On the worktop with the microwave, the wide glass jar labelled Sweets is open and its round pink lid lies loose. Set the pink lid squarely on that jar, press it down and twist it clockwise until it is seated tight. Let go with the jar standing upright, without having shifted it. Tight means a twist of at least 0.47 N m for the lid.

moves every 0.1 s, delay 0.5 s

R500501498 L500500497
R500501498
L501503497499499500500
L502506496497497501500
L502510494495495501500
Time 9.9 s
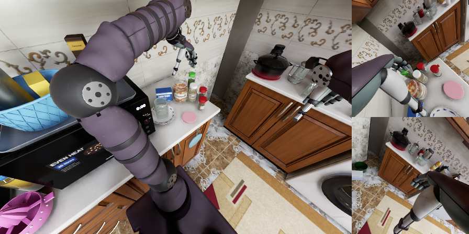C550 R613574320500600500577500564114t515476637i521609641m504609641r487610636l472611618e575533207 L509574390500600501423500436114t515524637i521391641m504391641r487390636l472389618e462534285

L503514493493492502500
L504519491491490502500e504501515
L505522490490487503500e503502516
L505525488488485503500e503502517
L505528487488483504500e505501516
L506531486487480505500e506501516
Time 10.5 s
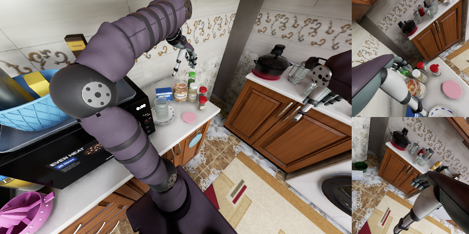C550 R613574320500600500577500564114t515476637i521609641m504609641r487610636l472611618e575533207 L510575389499600499425498434114t515524637i521391641m504391641r487390636l472389618e462534285

L506532485488478507500e507501516
L507534485488476508500e507501517
L507534485490475508500e507501516
L507535485492474509500e508501516
L507535485494473509500e508501515
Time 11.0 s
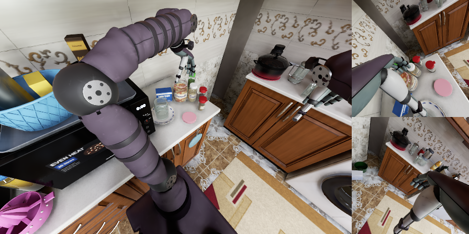C550 R613574320500600500577500564114t515476637i521609641m504609641r487610636l472611618e575533207 L511584385497599484438485423114t515524637i521391641m504391641r487390636l472389618e462534287

L507535486496472510500e508501515
L508534487499472510500e508501515
L507533488501472510500e509501514
L507531489504473509500e509501512
L507529490506474508500e509500511
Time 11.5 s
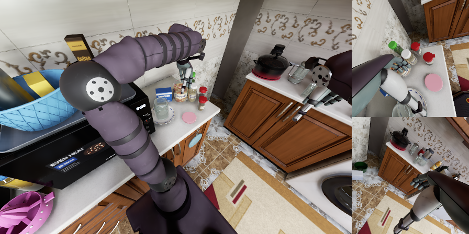C550 R613575320500600500577500564114t515476637i521609641m504609641r487610636l472611618e575533207 L513598379496594467469467411114t515524637i521391641m504391641r487390636l472389618e462535291

L507527490509476508500e508500511
L507525491510477507500e508500510
L507522492512479506500e508500509
L507520494513481504500e508500508
L507518494513483503500e507500507
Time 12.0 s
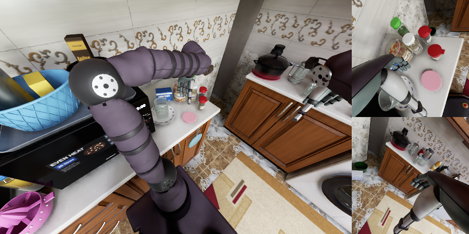C550 R613574320500600500577500564114t515476637i521609641m504609641r487610636l472611618e575532207 L516611375497593463511464407114t515524637i521391641m504391640r487390636l472389618e463535294

L507516495513486502500
L507513495512488501500
L506511495511490500500
L506509495510491499500
L505507496509493499500
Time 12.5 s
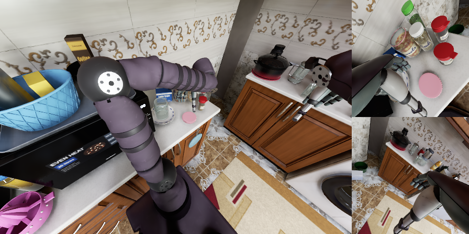C550 R613575320500600500577500564114t515476637i521609641m504609641r487610636l472611618e575533207 L518621373498597476544480412114t515524637i521391641m504391640r487390636l472389618e465535297

L505505497507495499500
L503504497505496500500
hold
hold
hold
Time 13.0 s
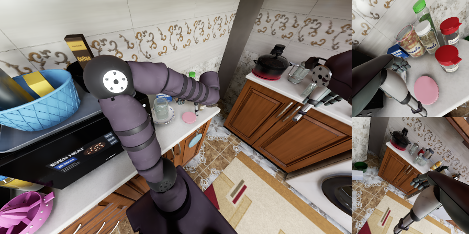C550 R613575320500600500577500564114t515476637i521609641m504609641r487610636l472611618e575533207 L521627372499600493559495419114t515524637i521391641m504391640r487390636l472389618e468535298

hold
L501500498
hold
L502500497
L502500496
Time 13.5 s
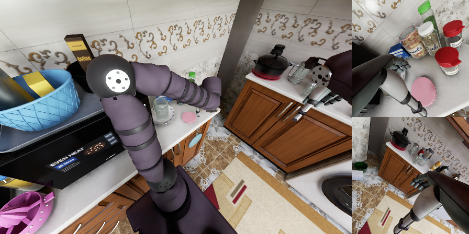C550 R613575320500600500577500564114t515476637i521609641m504609641r487610636l472611618e575533207 L522628372500600500563500422114t515524637i521391641m504391640r487390636l472389618e469535299

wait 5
Li501500500r500512501l500503502
Li502500500m501500500r501549491l498528508
Li502500500m502500500r502571464l501567494
Lr503558438l505574459
Li501500500r502527452l506544439
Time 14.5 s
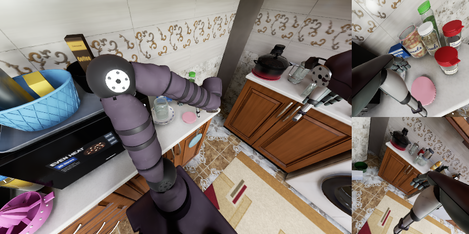C550 R613575320500600500577500564114t515476637i521609641m504609641r487610636l472611618e575533207 L522628372500600500563500422114t515524637i521391641m504391640r487390636l472389618e469535299

hold
Lr501501492l501497483
Lt500499500i500501500m500501500r500499494l501499495
L501503497t500495501i500502500m500503500r500499495
L501507496t500480506i499511502m500511501r500500496l501500497
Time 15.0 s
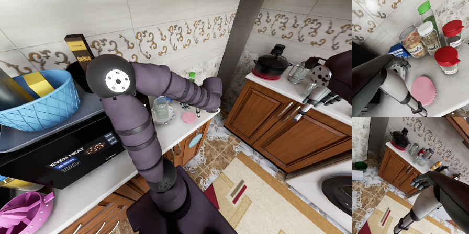C550 R613575320500600500577500564114t515476637i521609641m504609641r487610636l472611618e575533207 L522628372500600500563500422114t515525637i523391641m506391640r490467586l475468595e469535299

L501513495500500499500t500490504i500504501m500504501r500500499l500500499
L501518495t500502500i500501500m501500500r500500501
L501523495t500510497i501497498m500497499l500500501
L501527496m500499499
L500529497
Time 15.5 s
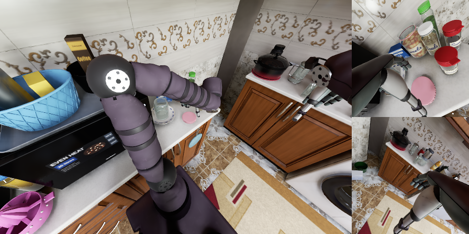C550 R613575320500600500577500564114t515476637i521609641m504609641r487610636l472611618e575533207 L522628372500600500563500422114t515522638i524393641m506393641r491468570l477469563e469535299

L500527498t500499500i500502500m500501500
L500523498t500494500i500506500m500505500
L501517498t500494500i500506500
L501511498t500494500i500506500m500505500
L501506498t500493500i500506500m500505500
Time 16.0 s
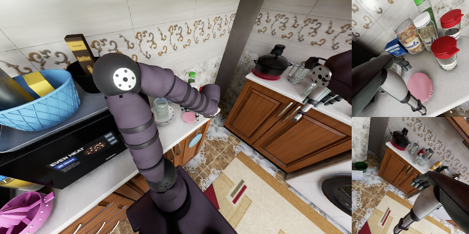C550 R613574320500600500577500564114t515476637i521609641m504609641r487610636l472611618e575533207 L523637370500600500563500422109t515520639i524396640m506396640r491468570l478469563e471535300

Lt500493500i500506500m500505500
Lt500494500i500506500m500505500
Lt500498500i500501500m500501500
Lt500481502i499510501m500509500r500499498l500499498
Lt501464500i498519500m500517498r500500496l500500497
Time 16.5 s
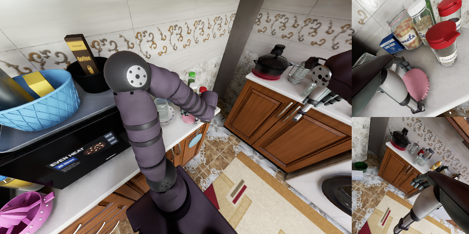C550 R613575320500600500577500564114t515476637i521609641m504609641r487610636l472611618e575532207 L522645370500600500563499422095t515512639i524403640m506402640r491468570l478469563e476535303

Lt502452496i498526498m500524496r500500496l500500497
L500499498r500500496l500499497
L500492498r500499496l500499497
L500482499l500499497
L501469499r500499497l500499497
L501459500500498500500t502455495r500499497l500499497
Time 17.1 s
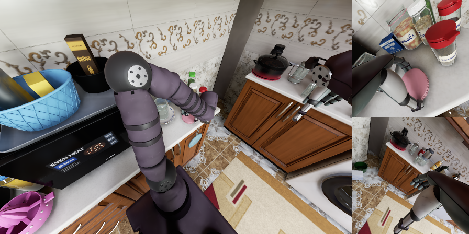C550 R613575320500600500577500564114t515476637i521609641m504609641r487610636l472611618e575532207 L522645370500600500563500422086t515507640i524406641m506405640r491468568l478468560e476535303

L501449501500493500500
L500442503500486500500r500499497l500499497
L498439507500481500500
L497438512500478500500
L495442520500477501500r500498499l499499499
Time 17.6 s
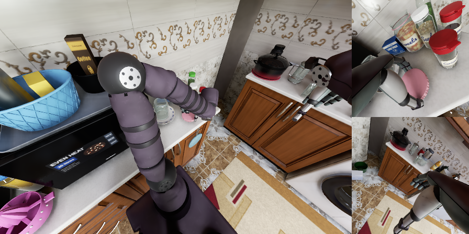C550 R613575320500600500577500564114t515476637i521609641m504609641r487610636l472611618e575533207 L522640370501600500563500422085t515505640i525406641m506405640r491467563l478467556e473535301

L493447529499477501500
L489457540499477501500
L487466548500477500500
L485477554500477500500e549507528
L484486558500477500500e555512534
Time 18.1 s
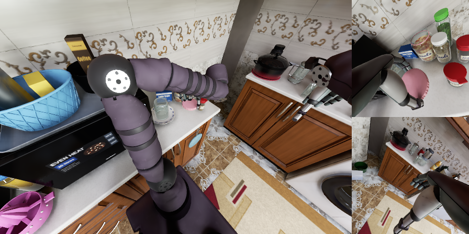C550 R613574320500600500577500564114t515476637i521609641m504609641r487610636l472611618e575533207 L521614374501600501578500438085t515505640i525406641m506405640r491465559l478465552e470535299

L485494559501477501500
L485500557501478501500
L486507551501480500500
L488511542501483500500
L491512531501487500500
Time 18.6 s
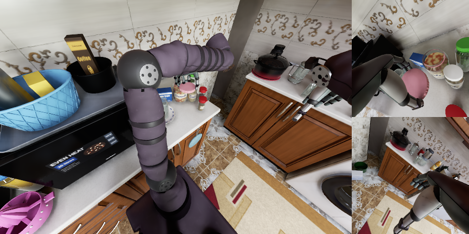C550 R613574320500600500577500564114t515476637i521609641m504609641r487610636l472611618e575532207 L516599392501600499594499467085t515505640i525406641m506405640r491463558l477464552e482535305

L494510521501491500500
L497507511
L498503504501497500500
hold
hold
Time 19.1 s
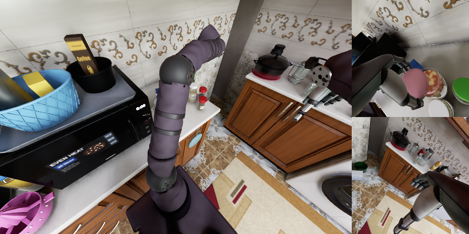C550 R613574320500600500577500564114t515476637i521609641m504609641r487610636l472611618e575532207 L511600414500600500600500496085t515505640i525406641m506405640r491463558l477464552e503543319

hold
hold
hold
hold
hold
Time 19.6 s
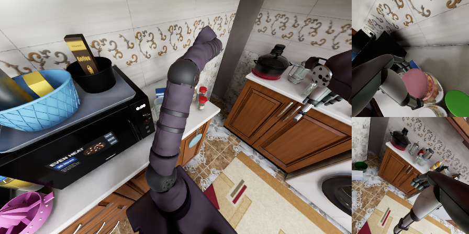C550 R613574320500600500577500564114t515476637i521609641m504609641r487610636l472611618e575532207 L509602419500600500600500502085t515505640i525406641m506405640r491463558l477464552e508548325

L500500496
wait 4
L499501498
L498503499
L498505500500501500500
L498506500
L498506500
L498506499
L499506499
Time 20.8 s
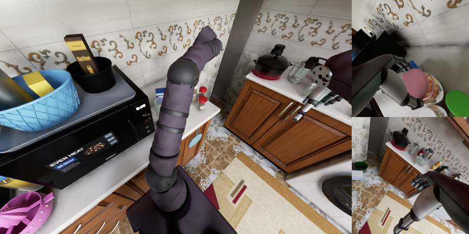C550 R613574320500600500577500564114t515476637i521609641m504609641r487610636l472611618e575532207 L509602419500600500600500502085t515505640i525406641m506405640r491463558l477464552e508548325

L499507499t503456496i497526498m500524497
L500507499
L500507498
L500507497
L500507497
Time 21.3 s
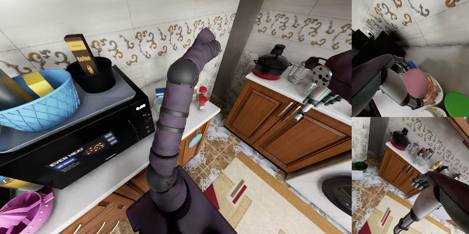C550 R613574320500600500577500564114t515476637i521609641m504609641r487610636l472611618e575532207 L508604420500600500600500501085t515505640i525406641m506405640r491463558l477464552e508549326

L500507497
L501508497
L501508497
R499501498 L500500497
hold
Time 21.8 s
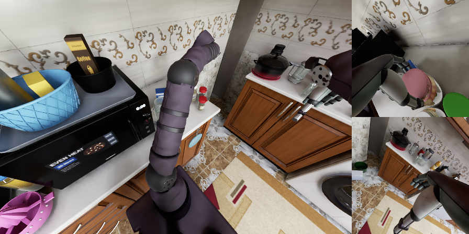C550 R613574320500600500577500564114t515476637i521609641m504609641r487610636l472611618e575532207 L508607421500600500600500501085t516506641i524406641m506405641r491463558l477464552e508549326

Lt501456495
hold
hold
hold
hold
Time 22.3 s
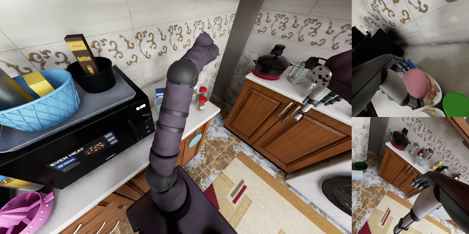C550 R613574320500600500577500564114t515476637i521609641m504609641r487610636l472611618e575532207 L508608421501600501600499501085t516506640i524406641m506405641r491463558l477464552e508549326

L502500498
hold
R501501498 L502501498
L501503498
L501504498
L501506497
L500506497
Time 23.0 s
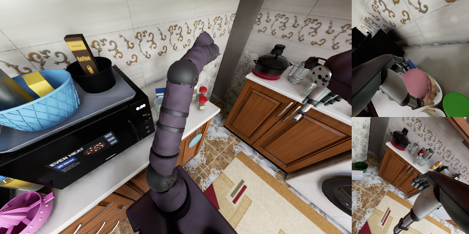C550 R612574320500600500577500564114t515476637i521609641m504609641r487610636l472611618e575532207 L508608421500600500600500501085t516505641i524406641m506405641r491463558l477464552e508549326

L500506497
L500506497
L500506497
L500508497
R499501498 L500500497
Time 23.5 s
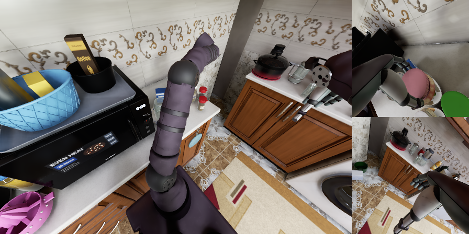C550 R613574320500600500577500564114t515476637i521609641m504609641r487610636l472611618e575532207 L508609421500600500600500501085t516505641i524406641m506405641r491463558l477464552e508549326

hold
Lt500457495m501524496
hold
hold
hold
R501501498 L500502497
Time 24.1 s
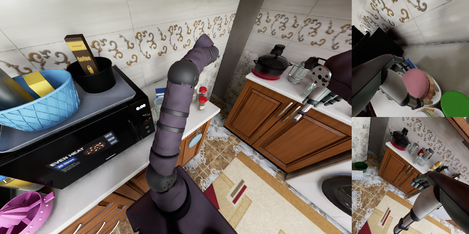C550 R613575320500600500577500564114t515476637i521609641m504609641r487610636l472611618e575532207 L508610421501600501600499501085t516505641i524406641m506405641r491463558l477464552e508549326

L500504497
L500505497500502501500
L500506498500508501500
L500507497499517501500
L500507497499529500500
L500507497500539500500
L500506497500545500500
L500506496500548501500
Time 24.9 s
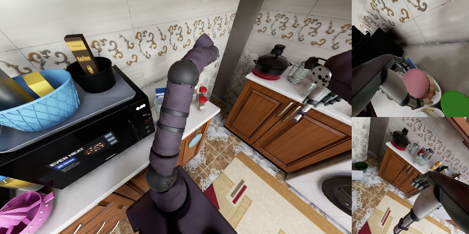C550 R612575320500600500577500564114t515476637i521609641m504609641r487610636l472611618e575532207 L508610421500600501600500501085t515505640i524406641m506405641r491463558l477464552e508549326

L500507497500549501500
L500506496500549500500
L500506496500549500500
L500507496500549500500
L500507496500549500500
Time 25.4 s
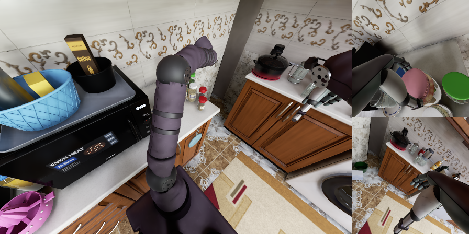C550 R612575320500600500577500564114t515476637i521609641m504609641r487610636l472611618e575532207 L508610421501600500595499469085t515505640i524406641m506405641r491463558l477464552e499542319

L500507496500549500500
L500507495500549499500t503457496m500524497
L500507495500549499500
L500507495500549499500
L500507496500548499500
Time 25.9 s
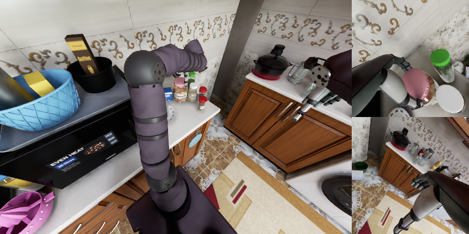C550 R612575320500600500577500564114t515476637i521609641m504609641r487610636l472611618e575533208 L508610421500600499549499413085t514505640i524406641m506405641r491463558l477464552e482537310

L500507497500549500500
L501508497501549500500
L502508498501549499500
L502507498500547499500
L502507498500539499500t501454495i498525498m500523496
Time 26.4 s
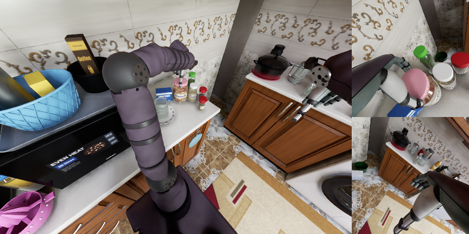C550 R613575320500600500577500564114t515476637i521609641m504609641r487610636l472611618e575532207 L508610420500600499482499402085t515505641i524406641m506405641r491463558l477464552e474536305

L502507498500530499500
hold
L503507498499509499500
hold
hold
